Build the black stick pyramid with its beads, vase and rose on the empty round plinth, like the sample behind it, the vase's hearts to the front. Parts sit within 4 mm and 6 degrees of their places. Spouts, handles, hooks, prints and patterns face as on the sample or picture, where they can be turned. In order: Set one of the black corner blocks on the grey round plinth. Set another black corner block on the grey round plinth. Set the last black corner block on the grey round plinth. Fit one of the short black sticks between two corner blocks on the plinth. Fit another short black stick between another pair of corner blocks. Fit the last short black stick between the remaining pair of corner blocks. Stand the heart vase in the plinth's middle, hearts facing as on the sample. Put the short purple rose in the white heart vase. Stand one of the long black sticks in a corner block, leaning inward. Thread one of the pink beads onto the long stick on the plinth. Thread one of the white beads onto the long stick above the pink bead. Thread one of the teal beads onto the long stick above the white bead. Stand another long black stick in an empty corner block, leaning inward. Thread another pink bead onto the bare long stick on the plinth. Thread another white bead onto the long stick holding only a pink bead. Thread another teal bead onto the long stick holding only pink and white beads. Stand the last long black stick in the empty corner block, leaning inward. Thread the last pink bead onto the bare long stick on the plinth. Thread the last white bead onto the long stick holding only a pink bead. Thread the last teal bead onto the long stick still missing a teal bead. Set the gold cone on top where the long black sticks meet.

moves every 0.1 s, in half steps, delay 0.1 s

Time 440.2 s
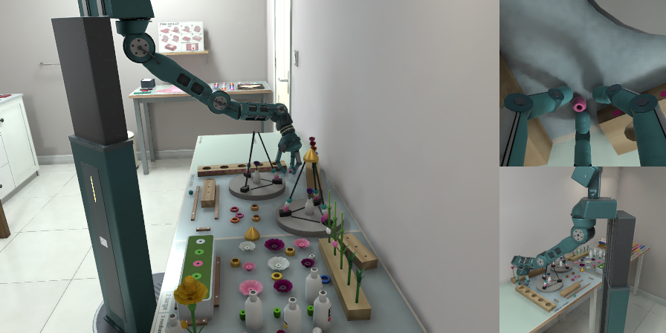C521 R541654627500600500440500580028t500478652i519511652m480511652e470578623

hold
Rt500502500
Ri497498500
Ri496498499m503498499
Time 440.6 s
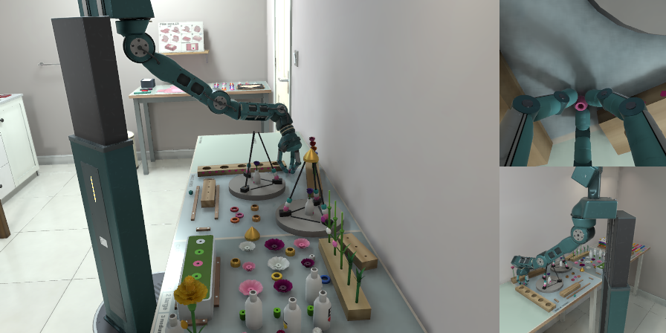C521 R541653627500600500440500580014t500484653i511506653m485509653e470578623

Ri495497498m504498499
Rt500502499i494497497m505497498
Rm505497498
Ri494497497m506497498
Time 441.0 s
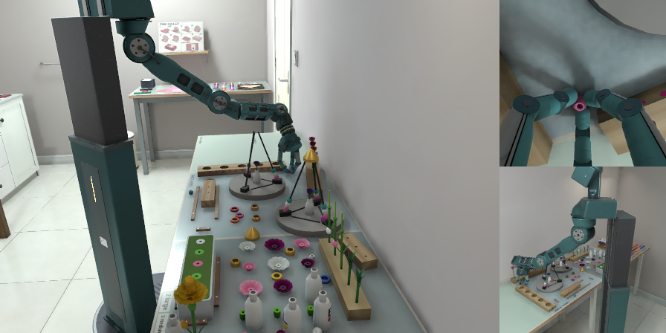C521 R541653627500600500440500580012t500484653i509505653m486508653e470578623

hold
hold
hold
hold
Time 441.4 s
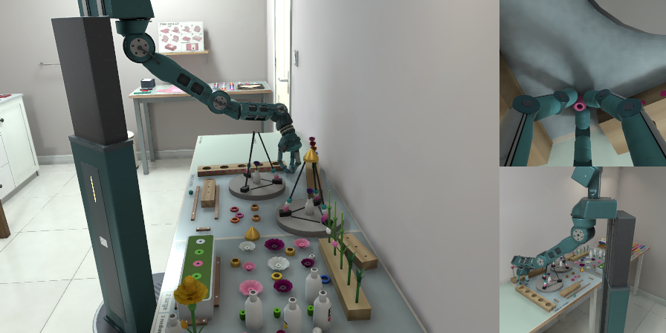C521 R541653627500600500440500580012t500484653i509505653m486508653e470578623

hold
R500498500
hold
R499498498
R499496498
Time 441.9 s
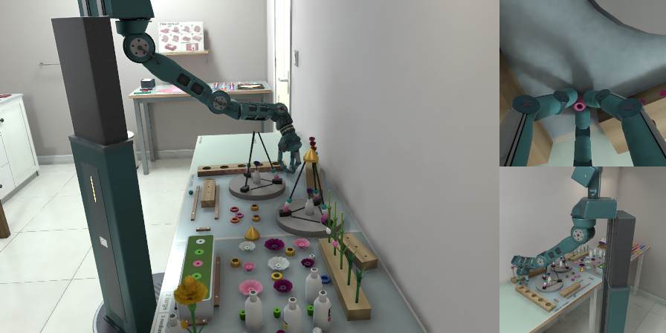C521 R541653627500600500440500580012t500484653i509505653m486508653e470578623

hold
R500498500
hold
R500498500
hold
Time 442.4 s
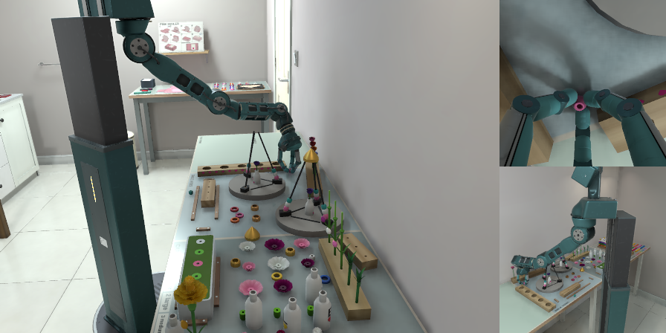C521 R541653627500600500440500580012t500484653i509505653m486508653e469578623

hold
R500498500
R500490500e499492498
R500474500e499476498
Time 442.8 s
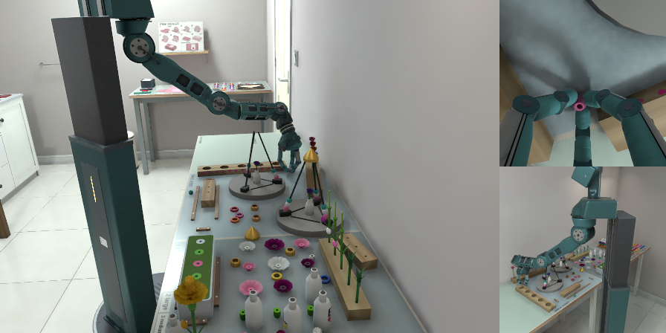C521 R541652627500600500440500580012t500484653i509505653m486508653e469578623

R500460500e497464499
R498450501e497464499
R498452501e497464499
R500456500e499462498
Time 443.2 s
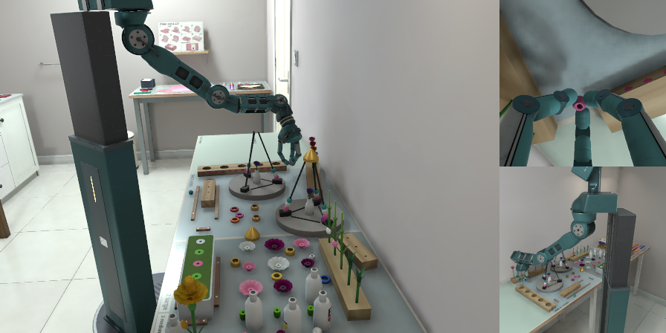C521 R541643627500600500440500580012t500484653i509505653m486508653e469572623

R500462500e500460500
R500464500e502458499
R500472500e504454500
Re504470500
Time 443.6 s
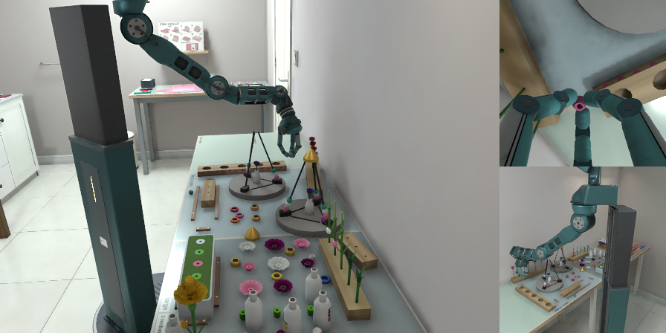C521 R541634627500600500440500580012t500484653i509505653m486508653e469564623

R500498500
hold
hold
hold
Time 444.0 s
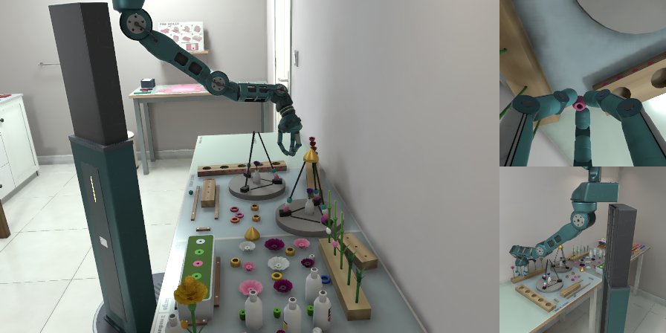C521 R541634627500600500440500580012t500484653i509505653m486508653e469560623

R499500498503508498500
R498500497506520494500
R498502492509536491500
R499502489511548487500
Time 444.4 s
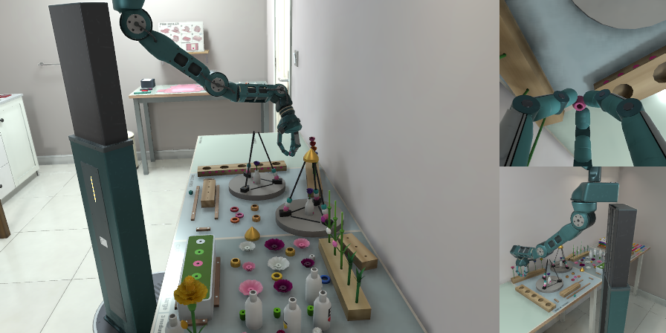C521 R541634627503600503448499586012t500484653i509505653m486508653e469561623

R499502489514554485500
R497502490514556485500
R497500490514558483500
R497500490514558483500
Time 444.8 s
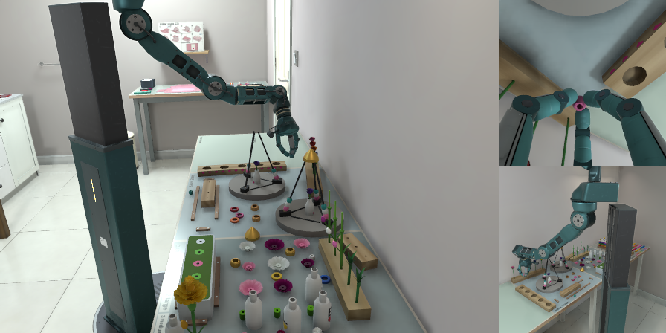C521 R541634625517598509486493599012t500484653i509505653m486508653e467563620

R498500488514558485500
R498498488514558485500
R498496488513558486500
R499494489513556486500
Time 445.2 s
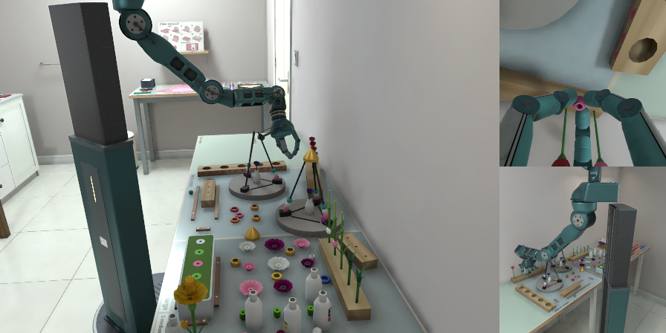C521 R541634622533594508529482594012t500484653i509505653m486508653e464567618

R497494490513556486500
R496492489514558483500
R496488489514558483500
R495486487513558486500
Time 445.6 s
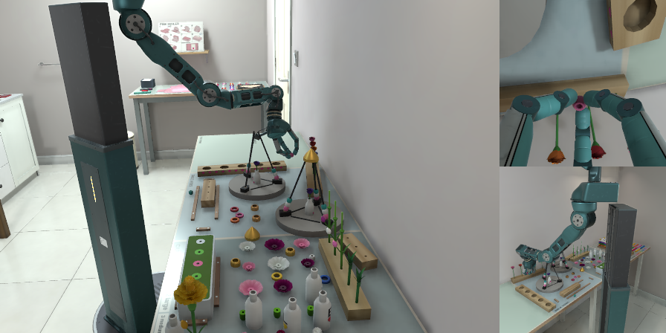C521 R541632619546589500562468571012t500484653i509505653m486508653e461569617

R494486485513558486500
R494484485513558486500
R492482486513558486500
R492480486512558484500
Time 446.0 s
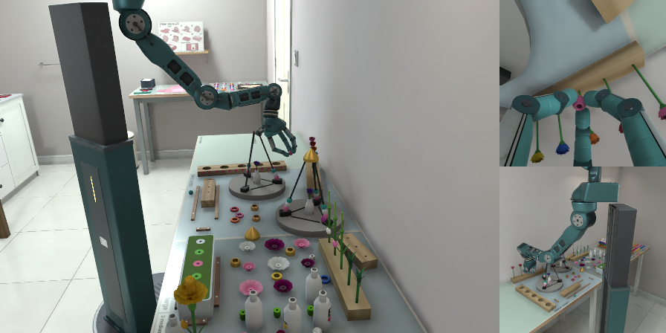C521 R539629616552584487582455535012t500484653i509505653m486508653e459571616

R492480486512558484500
R491478484514558483500
R491476484514558483500
R488474484513558486500
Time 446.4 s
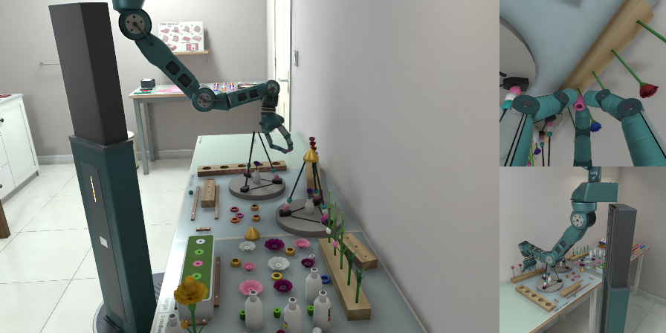C521 R537624612553580471582443493012t500484653i509505653m486508653e457573615

R488470484513560486500
R487470485512560484500
R484468484512558484500
R484466484512558484500
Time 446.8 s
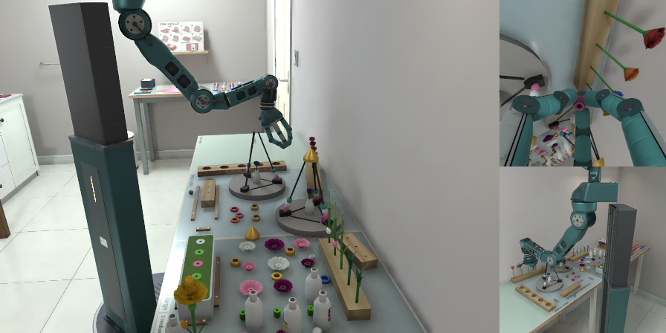C521 R534617609545578456563437454012t500484653i509505653m486508653e456574614

R481464483512558484500
R480462484512558484500
R480460484512558484500
R480460484512560484500
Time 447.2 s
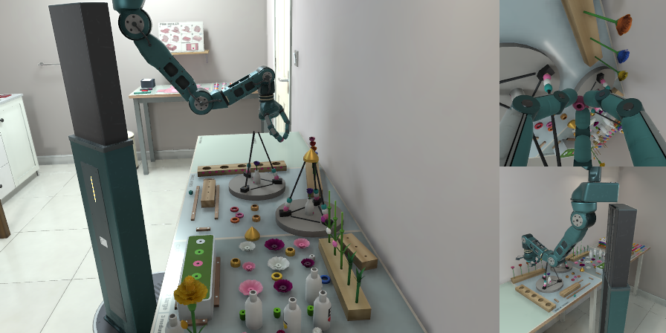C521 R530609605533577446529437428012t500484653i509505653m486508653e455575613

R478458485510560485500
R476458486510558485500
R475460484512558484500
R475462484512558484500
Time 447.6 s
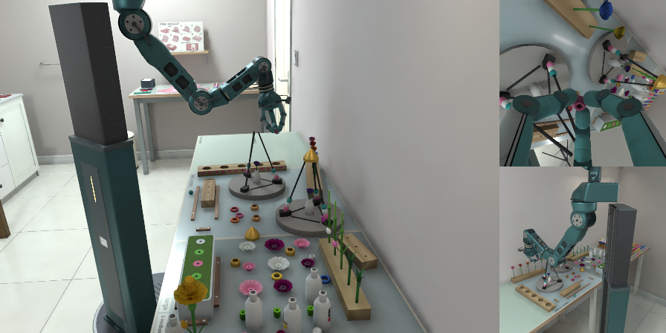C521 R524600601517579442487443419012t500484653i509505653m486508653e455575612

R473464485511558482500
R473464485509558483500
R473468485510558485500
R475472484512558484500
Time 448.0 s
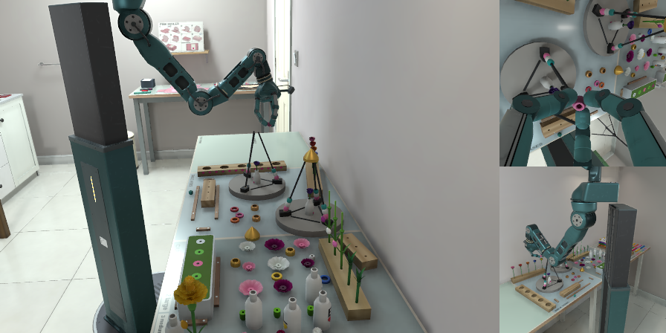C521 R518592598502583445447454429012t500484653i509505653m486508653e455575611

R474476482511560482500
R472480483510558485500
R473486485511558487500
R476492486513558486500
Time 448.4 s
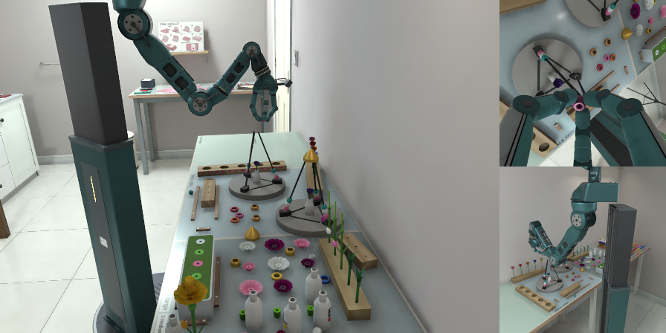C521 R512588595489588454416468457012t500484653i509505653m486508653e455575609

R479496487513558486500
R481500487512554489500
R486504492509540495500
R493504495505526497500
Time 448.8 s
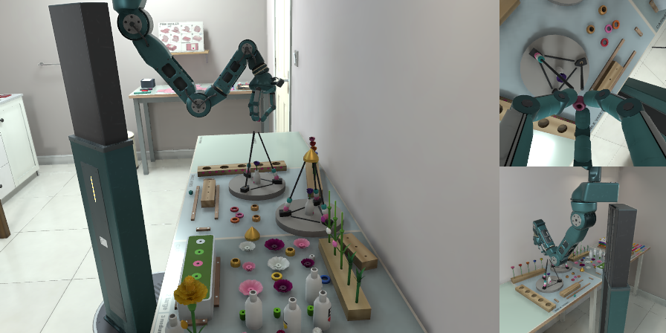C521 R507587592482593469403479492012t500484653i509505653m486508653e454576607

R496502497
R498500501500504500500
hold
hold
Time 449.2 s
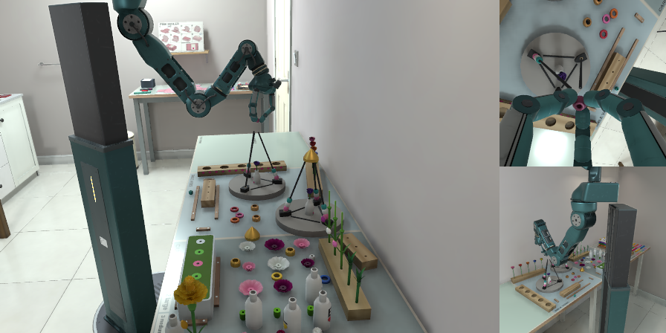C521 R507588592480594472402479501012t500484653i509505653m486508653e454576606

R496512497499502498500
R493526495498506497500
R489532492498508497500
R490532494498508497500
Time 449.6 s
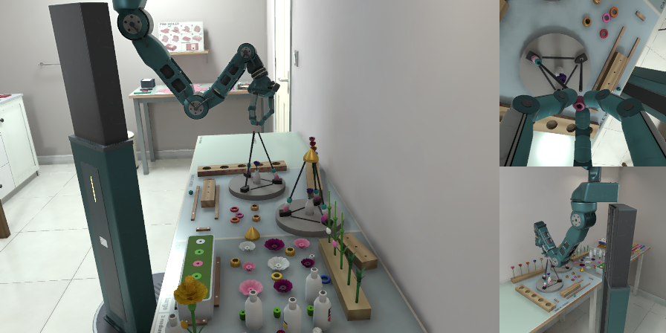C521 R506591591481594472402481504012t500484653i509505653m486508653e452578606

R494526494
R495518496
R498512497
R499508498
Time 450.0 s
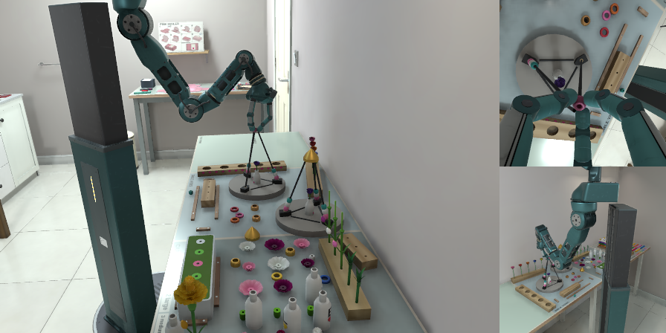C521 R504596590481594472402482507012t500484653i509505653m486508653e447580606

R499506498
R498508497
R494518494502500499500
R493526492503500498500
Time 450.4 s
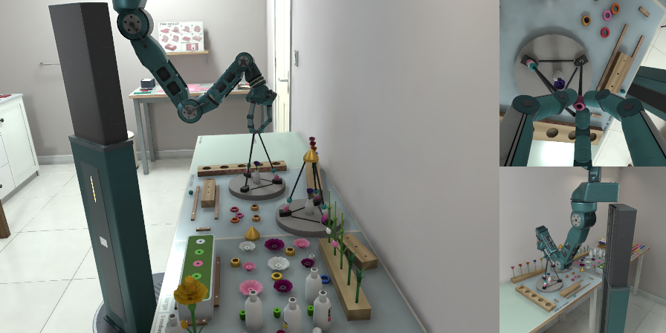C521 R504598590481594472402482506012t500484653i509505653m486508653e446581605

R492530491510500494500
R493530488517498490500
R490530487521498488500
R490528487524498489500
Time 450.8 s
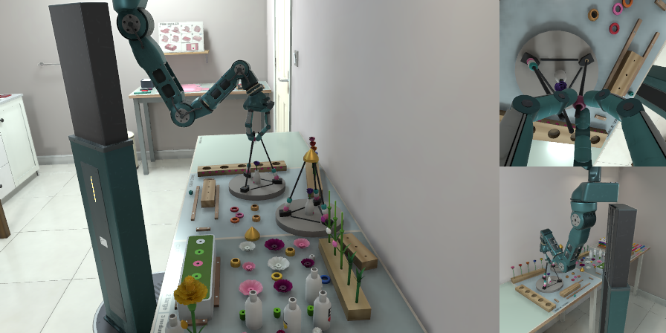C521 R503605588486597481401487504012t500484653i509505653m486508653e440584603

R493528488523498487500
R493530488521498488500
R491532489521498488500
R491530489523498487500t500502500i504502502m500500499
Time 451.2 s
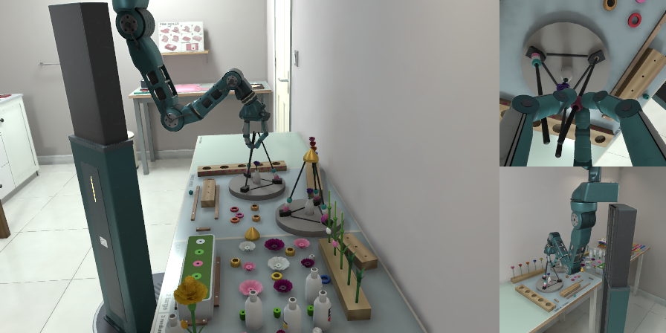C521 R501611585495600497400495501009t500483653i505503651m486508653e432587599

R491528489523498487500t500503499i508504503
R490532487521496488500t500504499i511506504m499500498
R489544485517498490500t500505498i504502501m501500497
R488552484512500493500t500505497i499499499m502499497
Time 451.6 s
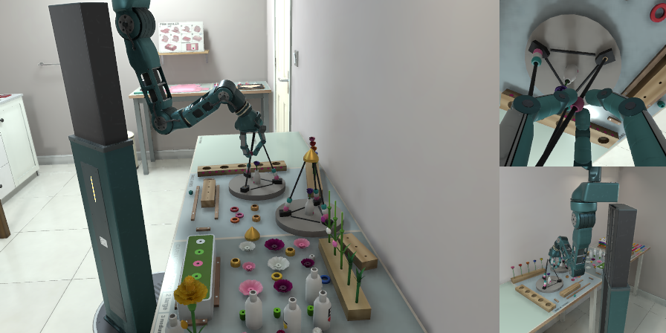C521 R499618583504599514400504499015t500484653i512507654m484509653e424589597

R488552484m505497498
R490544487
R494526494
hold
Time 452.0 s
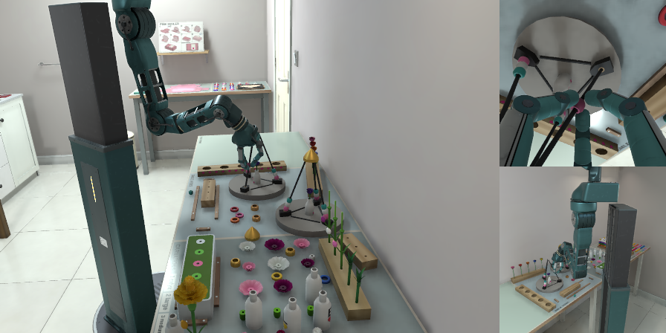C521 R497629580506598518400506499013t500486651i510506653m484509652e419590598

hold
R500500500
R499502498
R498510497
R494520494
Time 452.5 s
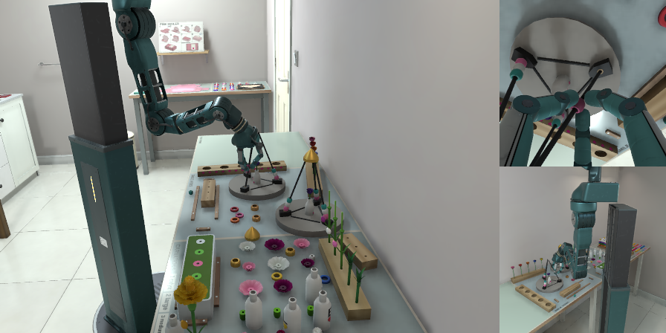C521 R497629580506598517400506499013t500485651i510506653m484509652e419590598

R491534489
R489544485
R490544487
R491538489
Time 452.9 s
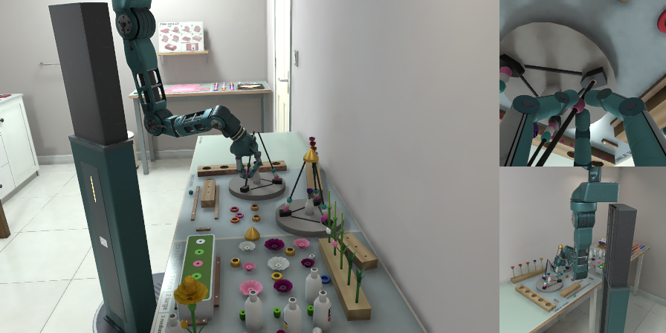C521 R495637578506598518400506499013t500485651i510506653m484509652e417590598

R492530491
R494522494
R498512497
hold
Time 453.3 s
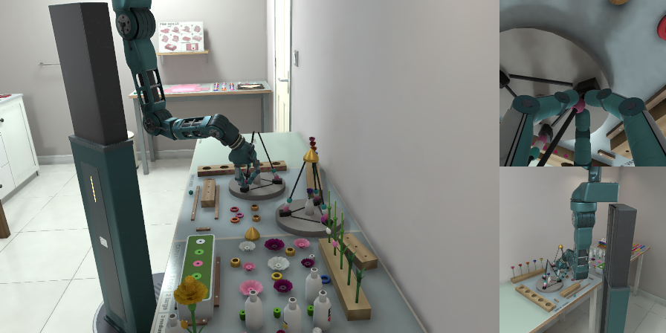C521 R494643576506598518400506499013t500485651i510506653m484509652e416590598

R500500500t500498502i499499500m503498501
Rt500496503m505497501
Rt500496503m506496500
Rm507496499
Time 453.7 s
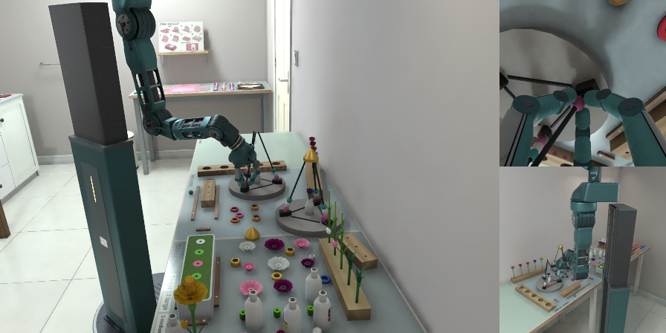C521 R494644576506598517400506499013t500482654i509505653m486508654e416590598

Rt500502499m506497498
Rt500505497m503498497
Rt500503499m501499499
Rt500500501m499500500
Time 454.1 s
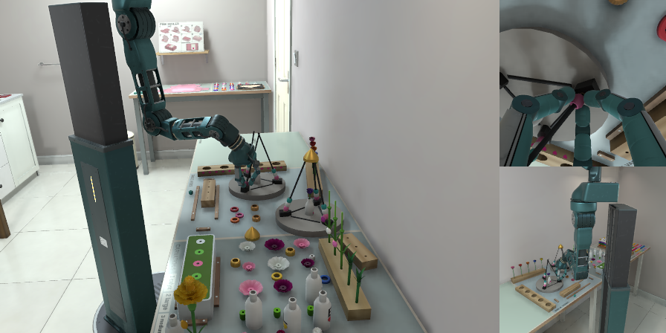C521 R494643576506598517400506499012t500481654i509505653m488507653e416590598

Rt500498501i501501500m499501501
Rt500497500i502501500m498501500
Rt500497500i503502500m498501500
Rt500496500i504502500m497502500
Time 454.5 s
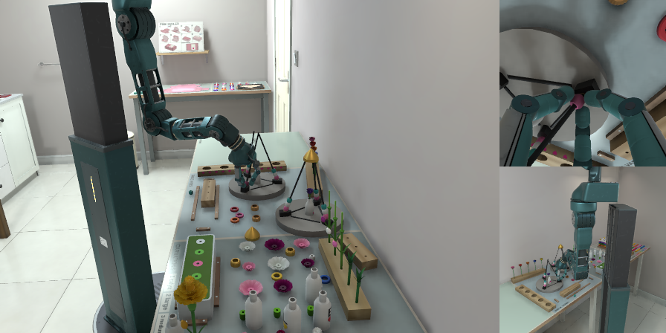C521 R494643576506598517400506499016t500479655i510506653m486508654e416590598

Rt500497499i508504500m495503500
Rt500500498m496502499
Rt500502498
Rt500503498
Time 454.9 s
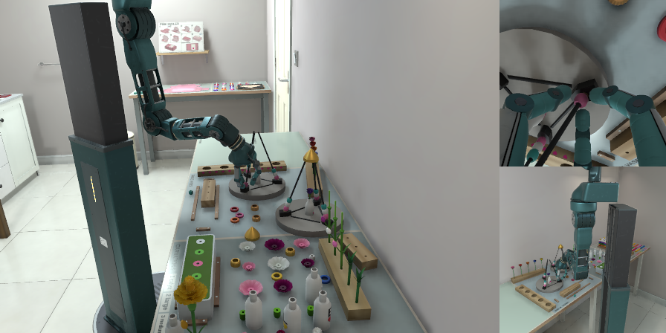C521 R494643576506598517400506499026t500476654i517510652m482510653e416590598

Rt500502499
hold
Rt500501500
hold
Rt500499500i501500500
R499498498i501501500m499501500
R497492495
R494482490
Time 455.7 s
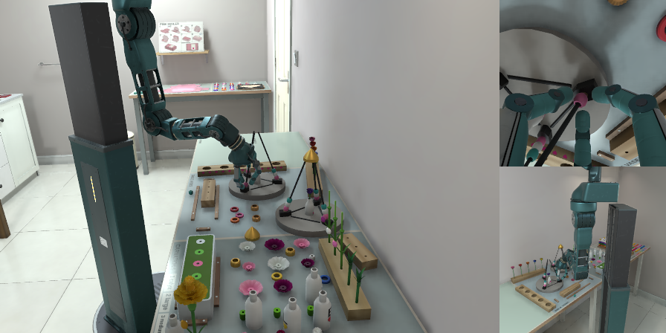C521 R494643575506598517400506499027t500478652i519511653m481511653e416590598

R491474484
R475468489501500497500
R452468504503500494500
R438476528505502493500
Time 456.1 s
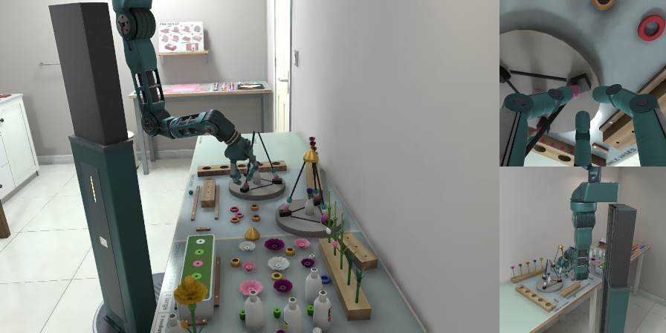C521 R490637573508598518400508499028t500478652i519511653m481511653e415590598

R434486551507500492500
R443496562508496493500
R457502566508494498500
R472504557506494499500
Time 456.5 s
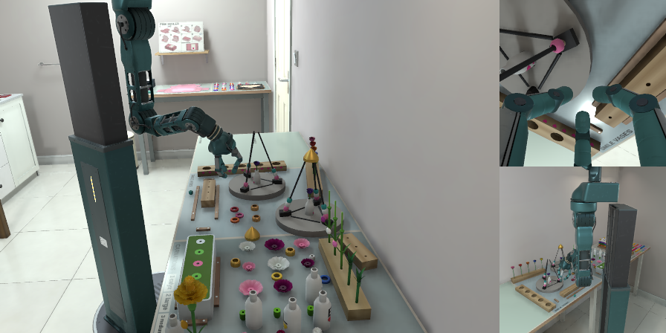C521 R477635584513597523401514499028t500478652i519511653m481511653e401591608

R484502537504496500500
R490502519
hold
R498500501502500499500
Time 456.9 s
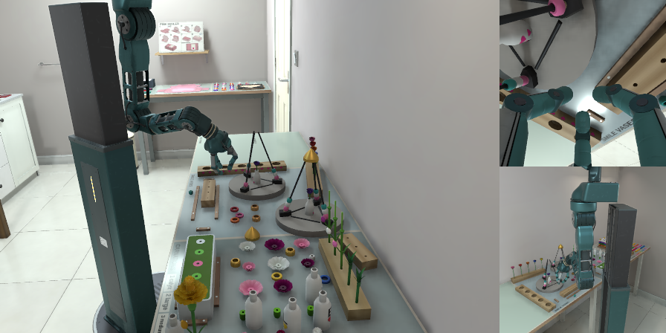C521 R473635592512596525401514497028t500478652i519511653m481511653e394590612

hold
hold
hold
B497500503
B489500513
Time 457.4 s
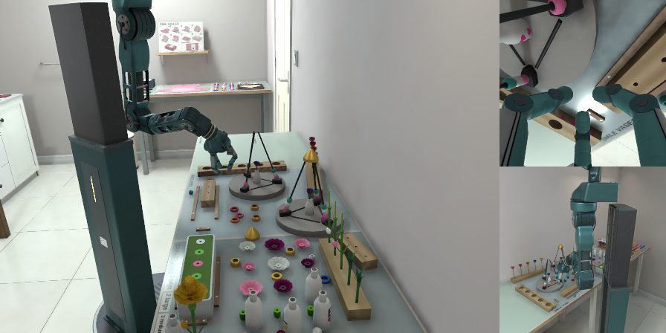C521 R473635592513596526401514497028t500478652i519511653m481511653e394590612

B478499528
R498498497 B467498547
R495498496 B457497562
R496498497500498500500 B448496571
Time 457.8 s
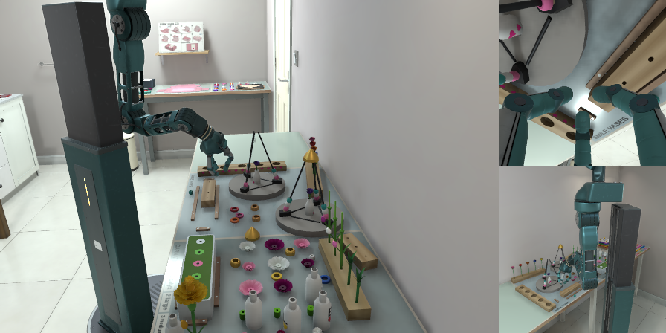C521 R468635590511596526401514492028t500478652i519511653m481511653e387590605

B442494578
B438493583
B435493583
B433493581
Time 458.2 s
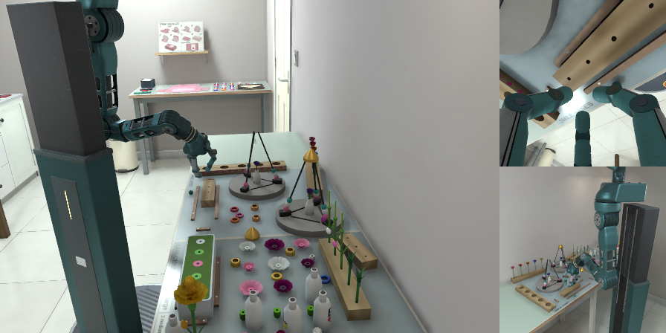C521 R451635586505596528405514471028t500478652i519511653m481511653e369590585

B434493579
B437493574
B442493566
B448494557
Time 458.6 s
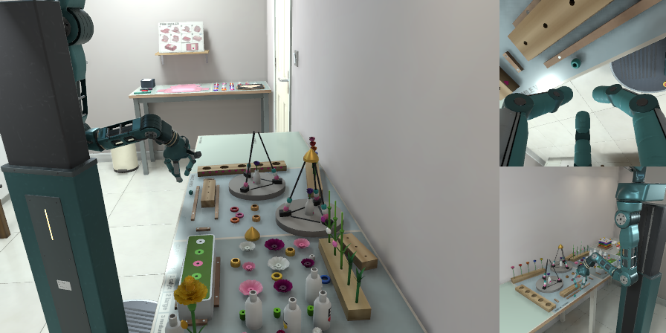C521 R433635577499596529415514449028t500478652i519511653m481511653e354590556

B457495545
B466496533
R501502502 B477497521
B488497508
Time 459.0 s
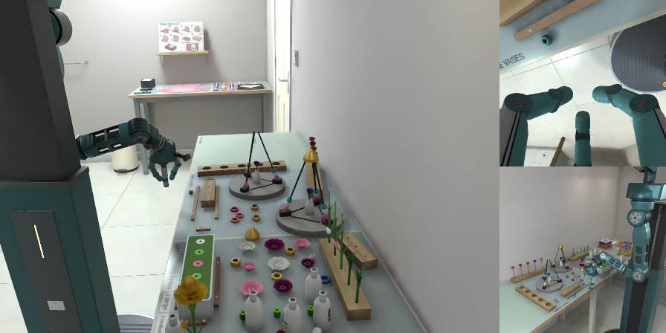C521 R423635568494596528424514436028t500478652i519511653m481511653e348590535

R502502503500502500500 B497497499
B501497492
R500500504 B502497486
B502497478
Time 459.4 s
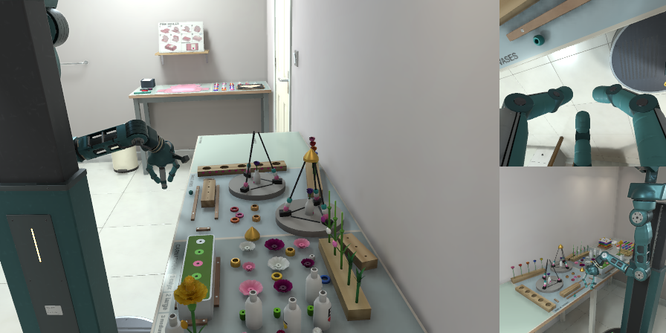C521 R423635565494596528424514437028t500478652i519511653m481511653e348590532

B502497469
R501500497 B502497461
B503497453
B504497446
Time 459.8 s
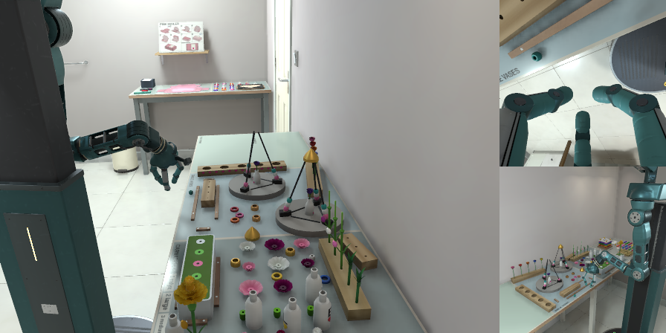C521 R428635560497596529418514444028t500478652i519511653m481511653e349590534

B504497440
B504497435
R501500497 B504497429
B505497426
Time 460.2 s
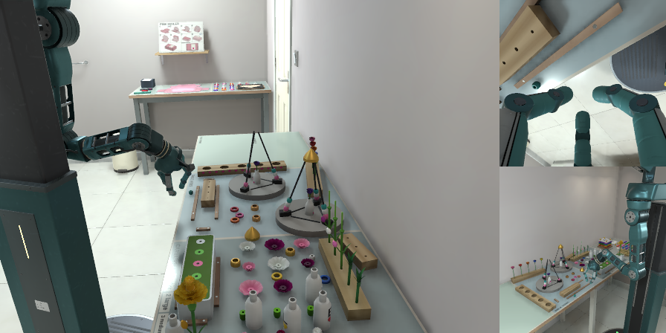C521 R435635549502596529409514460028t500478652i519511653m481511653e354590538

B505497423
B505497421
B505497420
B505497419
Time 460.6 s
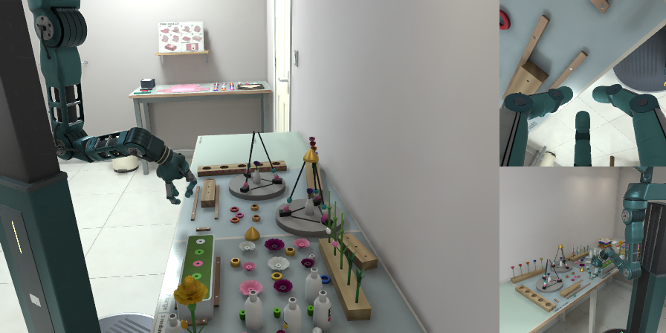C521 R442635532509596528403514483028t500478652i519511653m481511653e360590541

B505497420
B505497422
B505497424
B504497428
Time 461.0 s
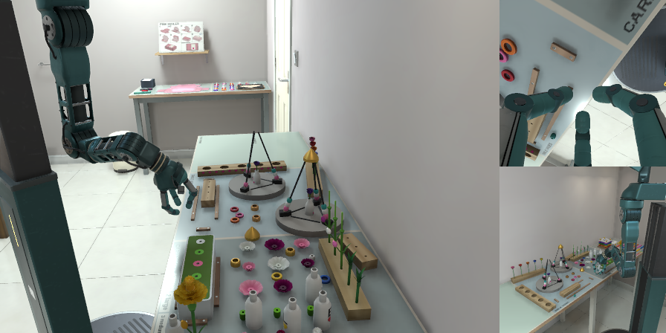C521 R445635514515596525401514507028t500478652i519511653m481511653e368590543

B504497432
B504497437
B503497443
B502497450
